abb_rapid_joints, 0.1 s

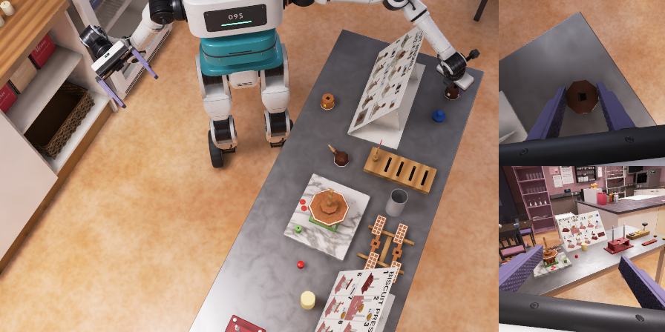R joints -15 30 69 138 -72 81 -9, 350 -340 395, 82 56 -16, 51 -82 -26, 128. L joints 81 80 -119 50 -92 63 101, 262 804 43, -24 34 -91, 83 56 -1, 51. Torso joints 392. Base. Camera 1384 3 1725, -47 -1 -88, 11 99 -7
T_ROB_R: MoveAbsJ [-14.8,30.2,68.7,137.6,-71.7,80.7,-9.1], vmax, fine, tool0;
T_ROB_R: g_MoveTo 128.0;
T_ROB_L: MoveAbsJ [81.1,79.8,-118.8,49.5,-92.1,63.4,100.6], vmax, fine, tool0;
T_ROB_L: g_MoveTo 50.7;
Set_torso [392.3];
Set_base [0.0,0.0,0.0];

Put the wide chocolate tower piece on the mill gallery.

T_ROB_R: MoveAbsJ [-14.8,30.1,68.8,137.6,-71.6,80.8,-9.2], vmax, fine, tool0;
T_ROB_L: MoveAbsJ [84.2,81.8,-117.7,51.9,-95.0,66.3,99.1], vmax, fine, tool0;
T_ROB_L: g_MoveTo 49.8;
Set_base [0.1,0.0,0.0];
